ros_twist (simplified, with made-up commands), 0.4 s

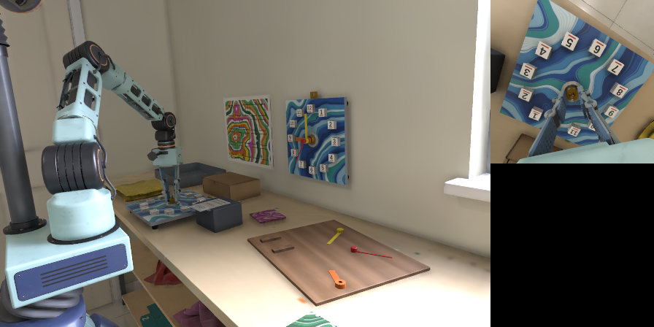R 389 388 65, 0 0 -100, -69 72 0, 26. Base. Camera -68 -820 404, 54 82 -18, 83 -56 -7

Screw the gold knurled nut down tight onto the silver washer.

twist: {linear: {x: -0.001, y: 0.001, z: 0.000}, angular: {x: -0.01, y: 0.01, z: 0.00}}
gripper: {position: 0.039}
cmd_vel: {linear: {x: 0.000, y: 0.000}, angular: {z: 0.000}}
